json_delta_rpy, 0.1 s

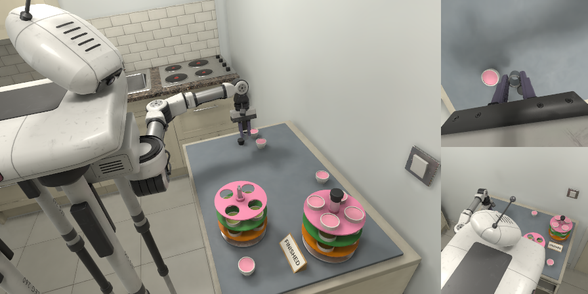R 652 370 111, 0 -19 -98, -100 2 0, 24. Base. Camera 363 -662 808, 13 81 -58, 97 -23 -11

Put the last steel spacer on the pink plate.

{"arm": {"position": {"x": -6.1, "y": -18.5, "z": 12.2}, "rotation": {"roll": 0.1, "pitch": -0.1, "yaw": -1.6}, "grip": 0.00}}
